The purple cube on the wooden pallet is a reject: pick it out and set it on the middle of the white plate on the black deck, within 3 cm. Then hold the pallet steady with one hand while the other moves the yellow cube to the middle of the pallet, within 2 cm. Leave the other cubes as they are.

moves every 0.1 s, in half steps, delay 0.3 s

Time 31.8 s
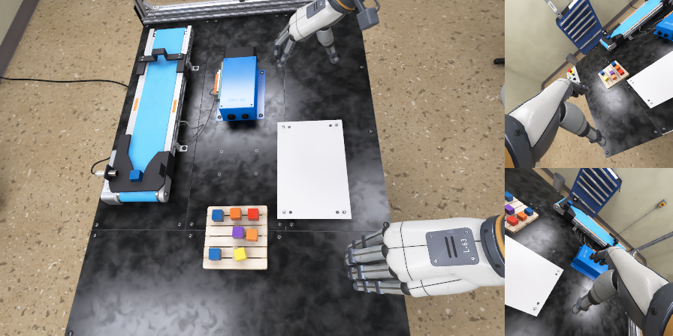C564 R513628376500600500400500503096t515488623i521606624m504606625r487607622l472604602e573606428 L535609268500600499600500497096t515512623i521394624m504394625r487393622l472396602e602602236

hold
Lm500502500
Li498500500m500519499r500511501l500502501
Li496500500m500544485r500542494l502524507
Li495500500m501555462r502564467l506554496
Lm502542456r503552448l507561468
Li498500500m502518468r502523455l504538454
Lr501503476l502512463
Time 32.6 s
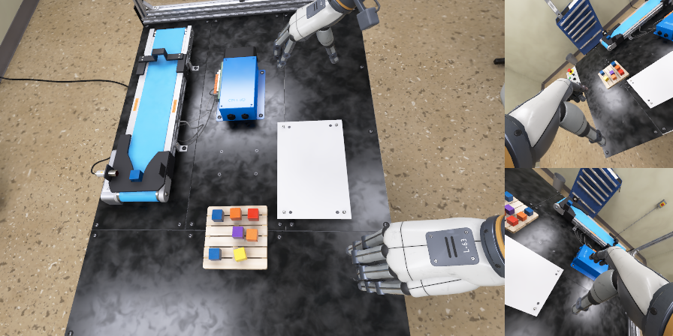C564 R513628376500600500400500503096t515488623i521606624m504606625r487607622l472604602e573606428 L535609268500600499600500497086t515512623i518395624m504427618r487422620l473410608e602602236

Lm501501494l500500483
Lm500500496r500500497
Rt507504501i500503499m500501500 Lr500500498
Rt537527501i501509496m500509499r500504499
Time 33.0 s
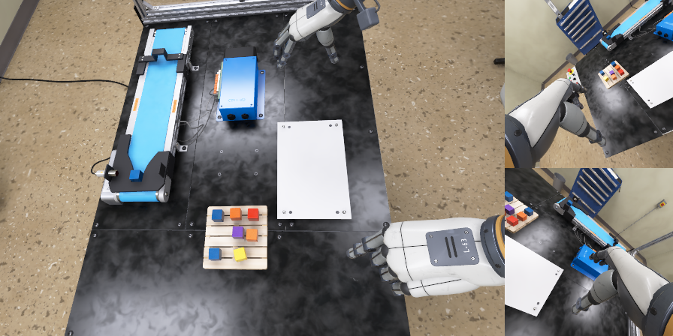C564 R513628376500600500400500503096t515488623i521606624m504606625r487607622l472604602e573606428 L535609268500600499600500497072t515512623i516395624m506456578r490460568l478461562e602602236

Rt558557487i503525486m500522495r499513495l497504497
Rt551582467i505530479m500539482r497528485l494509493
Rt511588453i505530475m500536479r496531480l490516486
Rt486562463i503516485r496522484l491516485
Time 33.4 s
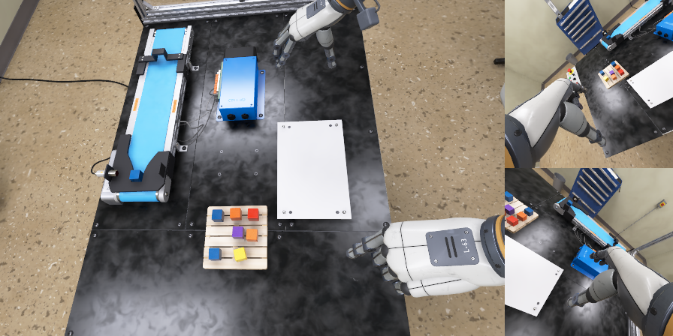C564 R513628376500600500400500503089t551511624i522615620m504616624r487612620l471605602e573606428 L535609268500600499600500497072t515512623i516394624m506456575r490460566l478462560e602602236

Ri501508491m501509491r498512489l493513487
Rt489510494l497505493
Rt492505499i500502497l498503496
Rt494503499 L500502500
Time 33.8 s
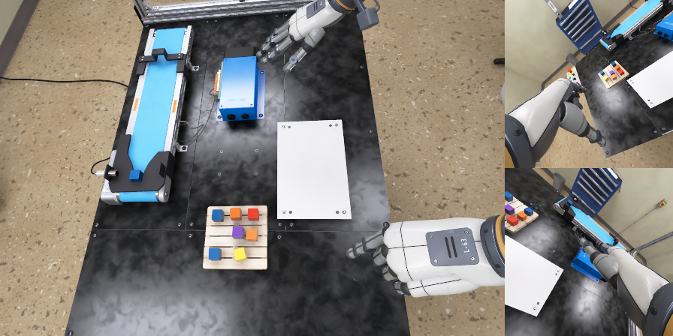C564 R513628376500600500400500503033t563598577i526641600m504652603r483643600l462620589e573606428 L535609268500600499600500497072t515512623i516394624m506456575r490460566l478462560e602602236

Rt496502500l500501499 L500506500
R500498500t499501499e498506498 L500512500e500512500
Re496510496 L500516500e496520500
Re496510496 L500520500e496524502
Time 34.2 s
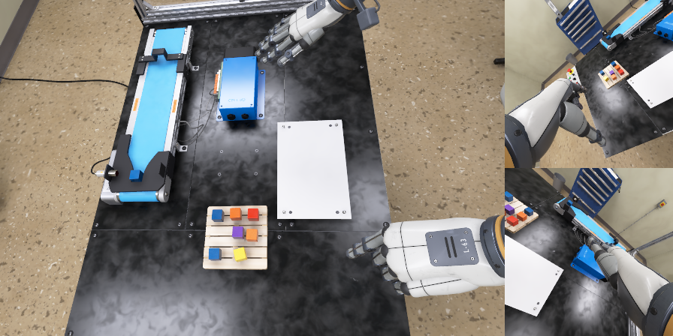C564 R513628376500600500400500503028t555603575i526640601m505653602r483645598l460623585e573606428 L535610268500600499600499497072t515512623i516394624m506456575r490460566l478462560e602602236

Re496512494 L500526500e500526500
Re496514494 L500530500e500530500
Re496516492 L500536500e498534500
Re496516492 L500538500e500540500
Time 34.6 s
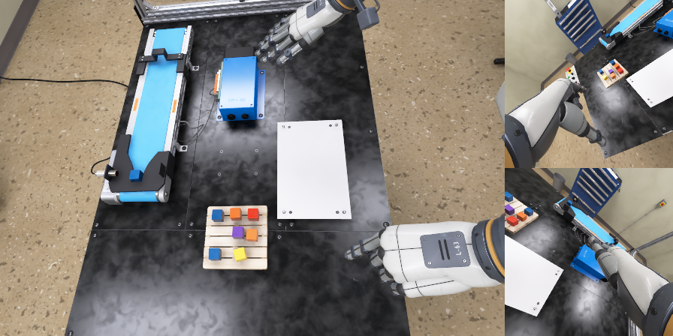C564 R513628376500600500400500503028t556604575i526640601m505653602r483645598l460623585e573608428 L535614268501600499600499497072t515512623i516394624m506456575r490460566l478462560e602606236

Re496518490 L500538500e500540500
R500498500e494518488 L500540500e500542500
Re496518488 L500542500e500542500
Re496516488 L500544500e498544500
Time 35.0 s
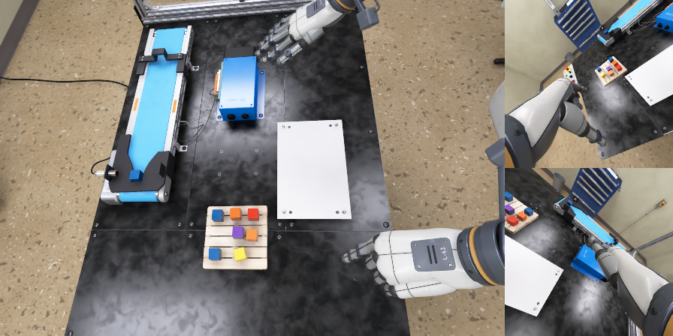C564 R513628376500600500400500503028t556604575i526640601m505653602r483645598l460623585e572613426 L535623268500600499600500497072t515512623i516394624m506456575r490460566l478462560e602615236

Re496518488 L500542500e498544500
Re498516490 L500540500e500538500
Re498514490 L500538500e502536500
R500502500e498514490 L500534500e502534500
